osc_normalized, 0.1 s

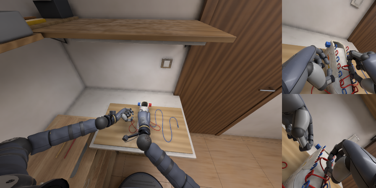R 495 21 990, 64 -10 -77, 77 21 61, 0, tips 18 38 106, 19 54 108, 7 45 63, -10 43 56, -22 42 51. L 491 87 977, 4 -85 -53, -100 -7 3, 5, tips 17 -33 106, 18 -61 108, 7 -44 74, -10 -40 66, -22 -39 59. Base. Camera 132 7 1560, 71 6 -70, 8 -100 0

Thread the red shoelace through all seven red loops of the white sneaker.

[0.003, 0.065, -0.006, 0.000, 0.000, 0.000, 1.00, 0.000, 0.000, 0.000, 0.000, 0.000, 0.000, 0.000, 0.000, 0.000, 0.000, 0.000, 0.000, 0.000, 0.000, 0.000, 0.000, 0.000, 0.000, 0.000, 0.000, 0.000, 0.89, 0.000, 0.000, 0.000, 0.000, 0.000, 0.000, 0.000, 0.000, 0.000, 0.000, 0.000, 0.000, 0.000, 0.000, 0.000, 0.000, 0.000, 0.000]
